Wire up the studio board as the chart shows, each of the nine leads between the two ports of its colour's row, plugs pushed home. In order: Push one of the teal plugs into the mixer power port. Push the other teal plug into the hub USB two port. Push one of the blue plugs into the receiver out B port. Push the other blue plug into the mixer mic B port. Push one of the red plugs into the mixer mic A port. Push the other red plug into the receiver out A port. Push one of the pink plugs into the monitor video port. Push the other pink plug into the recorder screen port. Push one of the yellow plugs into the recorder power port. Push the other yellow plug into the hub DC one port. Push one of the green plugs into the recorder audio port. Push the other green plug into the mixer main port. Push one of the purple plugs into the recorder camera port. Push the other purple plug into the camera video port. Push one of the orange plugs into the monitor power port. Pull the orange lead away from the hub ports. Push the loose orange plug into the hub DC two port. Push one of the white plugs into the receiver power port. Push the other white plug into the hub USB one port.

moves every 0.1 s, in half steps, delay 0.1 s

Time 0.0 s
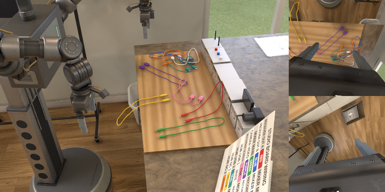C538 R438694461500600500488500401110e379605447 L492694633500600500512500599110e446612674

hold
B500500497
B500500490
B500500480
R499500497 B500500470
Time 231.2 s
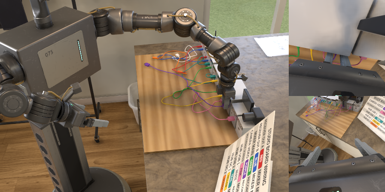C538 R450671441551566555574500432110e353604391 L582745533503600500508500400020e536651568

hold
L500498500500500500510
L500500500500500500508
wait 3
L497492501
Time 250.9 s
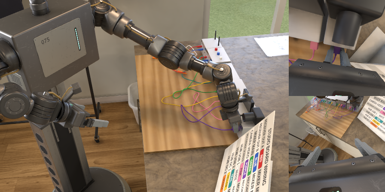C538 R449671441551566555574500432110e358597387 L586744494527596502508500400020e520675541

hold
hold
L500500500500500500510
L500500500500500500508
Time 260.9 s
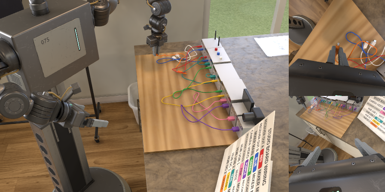C538 R449671441551566555574500432110e358596388 L504732633494599514591500540011e478628662

L509500378499588502500e598536452
L515500378499592502500e602540440
L524502379500596500500
L533500382498600499500
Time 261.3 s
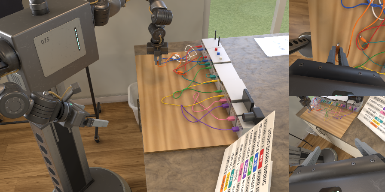C538 R449671441551566555574500432110e358596388 L507732608503599515597500476011e499636650

L539500384500604500500
L543500384500608500500
L542500388500606500500
L539500397498598499500e552512429
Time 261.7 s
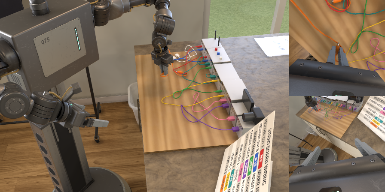C538 R449671441551566555574500432110e358596388 L516732584512599509554501416011e515644633

L532500409498584499500e544494437
L525498437498562499500e528490457
L513498462500538500500e516494474
L506500483500518500500
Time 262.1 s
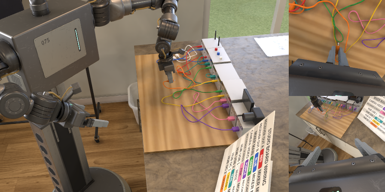C538 R449671441551566555574500432110e358597388 L521732570515599502510500401011e522643624

hold
hold
hold
hold
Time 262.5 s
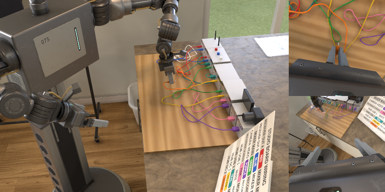C538 R449671441551566555574500432110e358596388 L521732569515599501508500400011e523643623

hold
L500490500
L500476500
L506460494e505472498
Re500502500 L516450484e509456486
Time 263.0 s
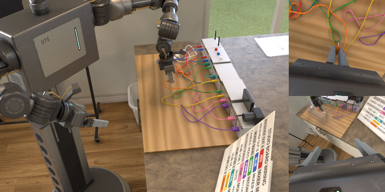C538 R449671441551566555574500432110e358596388 L521729569515599501508500400011e523640623

Re500500500 L534454465e518452468
L552468448e526454450
Re499504497 L574486429501500498500e534462427
L590496413e534476415
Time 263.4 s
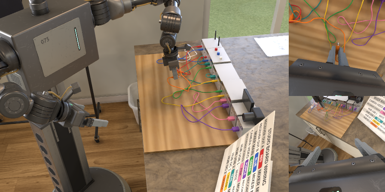C538 R449670442551566555574500432110e358596387 L529720561515599501508500400011e528631613

L598500408e532486409
L597498405
L597498407499500497500
L595500406
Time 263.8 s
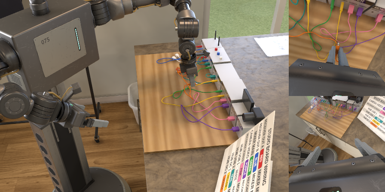C538 R449671441551566555574500432110e358597387 L549720542515599502508501400011e534629593

L593500410
L587502416499500496500
L573510432
L555522454
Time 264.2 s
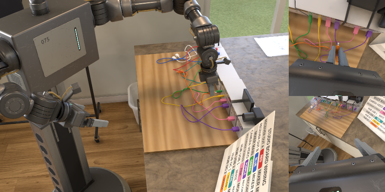C538 R449671441551566555574500432110e358597387 L568721524517599501508500400011e536631573

L536540477
L524556493
L518570502
L518574504
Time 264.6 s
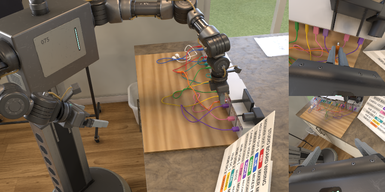C538 R449671441551566555574500432110e358597387 L575729519517598502508500400011e535638566

L516568503
L515556501
L508538501
L506524502
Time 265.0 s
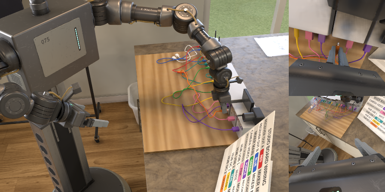C538 R449671441551566555574500432110e358597387 L578743520517599501508500400011e534646562

L503510503
hold
L500500500
hold
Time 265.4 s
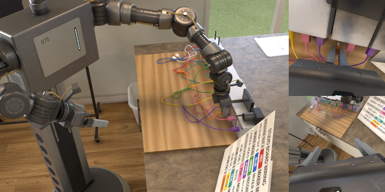C538 R449671441551566555574500432110e358597387 L579745520517598501508500400011e534647561

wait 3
L500500500500500500490
L503500499
L506500500
L508498501
